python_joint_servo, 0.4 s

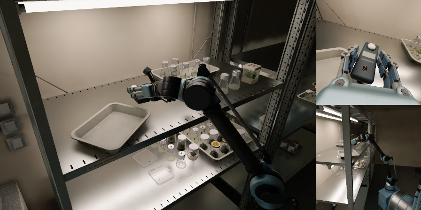R joints -80 20 41 126 -41 61, 524 720 1516, 65 65 -39, 71 -70 0, 65. Camera -370 480 1960, 86 15 -49, 17 -98 1
arm.servo_j([-1.403, 0.355, 0.716, 2.196, -0.720, 1.062])
arm.gripper.move(0.065)

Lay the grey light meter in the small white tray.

arm.servo_j([-1.507, 0.338, 0.689, 2.305, -0.641, 0.941])
arm.gripper.move(0.044)
